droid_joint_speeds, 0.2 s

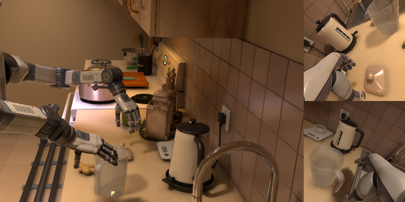R joints -51 116 36 137 -147 39 -80, 472 -182 169, 15 30 -94, 98 10 19, 96, tips 15 -12 123, 21 106 124, 4 106 125, -13 107 122, -28 104 102. L joints 54 55 -51 104 79 -66 -10, 556 221 125, 1 0 -100, -65 76 0, 71, tips 15 -4 124, 21 -91 125, 4 -88 125, -12 -89 122, -27 -92 108. Torso joints 777. Base. Camera 580 -1240 704, 5 95 -30, 100 -5 4

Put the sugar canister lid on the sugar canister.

[0.00, 0.00, 0.00, 0.01, 0.00, 0.01, 0.00, 0.00, 0.000, 0.000, 0.000, 0.000, 0.000, 0.000, 0.000, 0.000, 0.000, 0.000, 0.000, 0.000, 0.000, 0.000, 0.000, -0.07, -0.07, -0.06, 0.05, 0.04, 0.01, -0.19, 0.33, 0.000, -0.017, 0.001, -0.001, -0.001, 0.002, 0.000, 0.008, 0.002, 0.000, 0.020, 0.000, 0.001, 0.009, 0.000, 0.000, 0.000, 0.000, 0.00]
